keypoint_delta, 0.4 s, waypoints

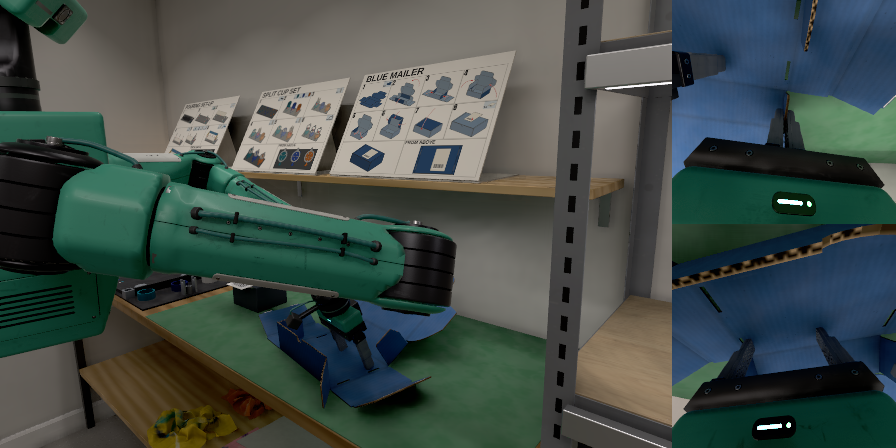R 24 456 895, 30 94 19, -53 0 85, 90. L -21 410 1041, 26 95 16, -52 0 85, 3. Base. Camera 473, -1 19 98, 100 3 0

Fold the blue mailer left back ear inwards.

R502510500502499492501500502 L457519472520492515524491507 B500500500
